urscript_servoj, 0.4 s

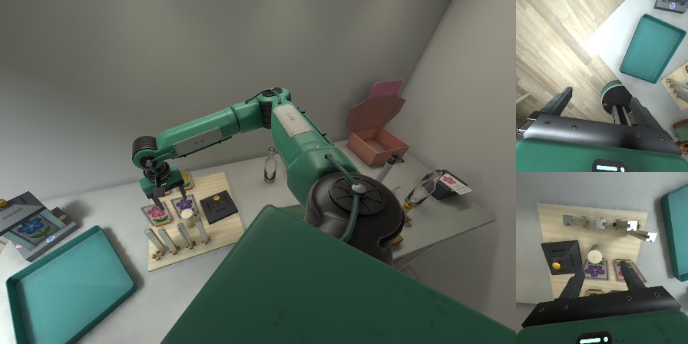R joints 85 49 -96 107 -96 81 -100, 559 -240 193, -1 0 -100, 38 92 0, 68. L joints 124 56 -111 92 109 -98 34, 590 384 463, 0 0 -100, 0 -100 0, 110. Torso joints 726. Base. Head -57 44. Camera 100 -68 721, 39 -60 -70, -84 -55 0
servoj([1.4865, 0.8602, -1.6813, 1.8608, -1.6709, 1.4196, -1.7399]) # right
rq_move(97) # right
servoj([2.1718, 0.9786, -1.9307, 1.6050, 1.9011, -1.7065, 0.5901]) # left
rq_move(0) # left
set_torso([0.726])
set_base([0.000, 0.000, 0.0000])
set_head([-0.9927, 0.7753])

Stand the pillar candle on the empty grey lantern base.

servoj([1.3808, 0.8856, -1.7150, 1.8051, -1.7560, 1.3142, -1.7302]) # right
set_base([0.000, 0.000, 0.0005])
